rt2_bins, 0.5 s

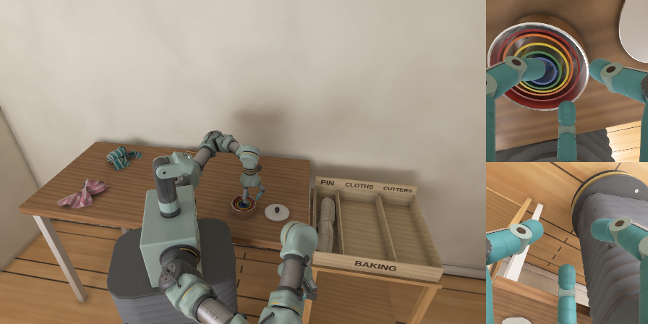R 365 -290 1041, -1 0 -100, -94 35 1, 49, tips 0 -32 146, 28 16 147, -28 16 146. L 355 294 932, 0 0 -100, 98 -18 0, 45, tips 0 31 146, 27 -15 146, -27 -15 146. Base. Camera 141 -808 1880, 14 82 -55, 98 -18 -2

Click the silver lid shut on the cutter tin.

0 128 128 128 128 128 128 167 128 128 128 128 128 128 128 128 128 187 106 127 128 128 128 174 128 128 128 128 128 128 128 128 128 128 128 128
